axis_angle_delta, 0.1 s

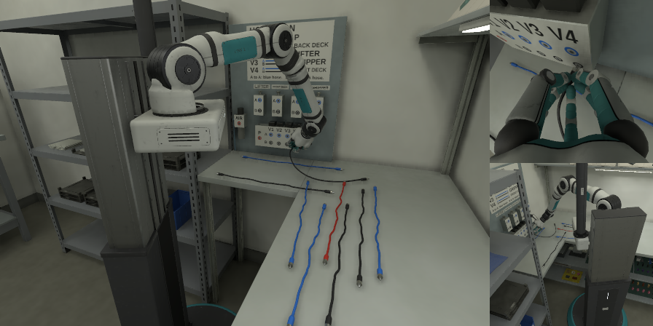R 488 578 100, -18 75 -64, 40 -53 -74, 11, tips 0 -13 146, 12 -4 147, 8 11 147, -9 11 147, -14 -4 147. Base. Camera 224 -713 530, 1 93 -37, 100 -2 -2

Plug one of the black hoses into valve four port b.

position: 0.1 0.0 0.1; rotation: 0.74 -0.39 -0.54 9.2; gripper: 0.9; thumb: 0.0 0.0 0.0; index: -0.1 0.0 -0.1; middle: 0.0 0.0 0.0; ring: -0.3 -1.0 -0.4; little: 1.2 0.8 -0.8
base: 0.0 0.0 0.0
